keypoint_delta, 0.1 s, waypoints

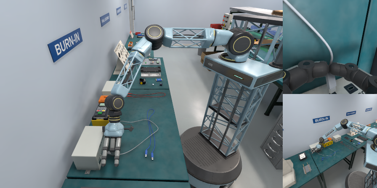R -155 727 527, -1 86 -51, -2 -51 -86, 0, tips 0 -14 158, 30 111 168, 0 8 160, -30 111 168. Base. Camera 756, -1 55 84, 100 2 0

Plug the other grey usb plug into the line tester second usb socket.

R497499500491501503491501503t500502499i500502498m500497498r500502498 B500500500
